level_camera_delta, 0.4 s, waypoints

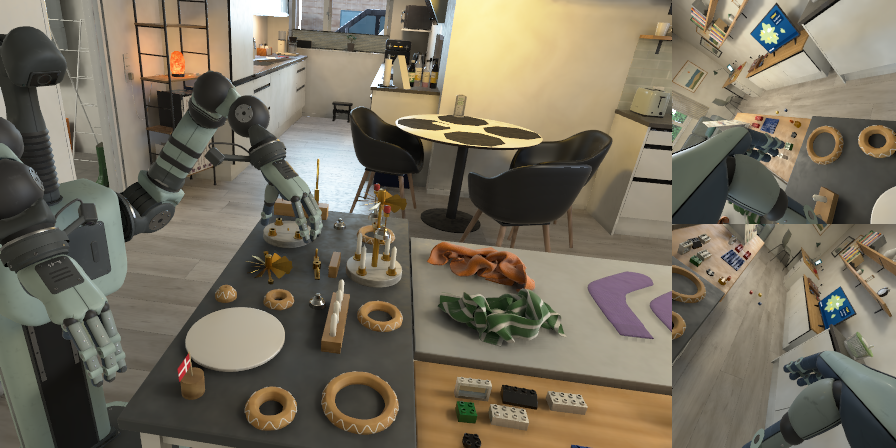R -265 371 426, 0 100 0, 83 0 -56, 81, tips 13 -10 103, 18 89 104, 3 90 105, -11 90 102. L -66 337 716, 0 100 0, -83 0 56, 81, tips 13 10 103, 18 -89 104, 3 -89 105, -11 -90 102. Base. Camera 616, 3 41 91, 100 -6 0

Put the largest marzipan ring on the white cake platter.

R500500500500500500500 L500500500500500500486i496500500m501544480r501541489 B500500500
